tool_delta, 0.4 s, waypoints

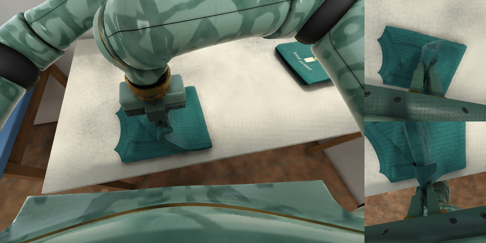R -52 310 166, 0 100 -1, 98 0 19, 8. L -90 311 355, 0 100 1, 98 0 19, 8. Base. Camera 1311, 0 89 47, 100 0 0

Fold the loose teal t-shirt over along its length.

R501484519497500500497 L501484519497499500497 B500500500
